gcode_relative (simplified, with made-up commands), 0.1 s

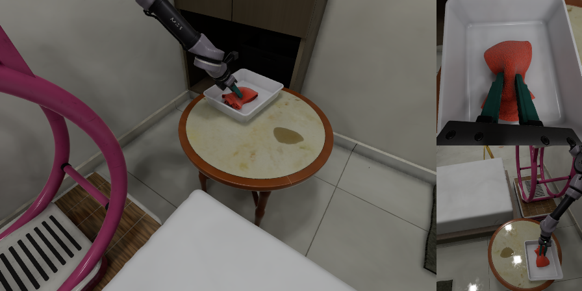R 912 -229 514, 55 -15 -82, -27 -96 0, 20. Camera 221 -648 1065, 54 41 -73, 59 -81 -2

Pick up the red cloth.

G91 G1 X-0.7 Y-2.3 Z20.9 A0.0 B0.0 C-0.5 S10.1
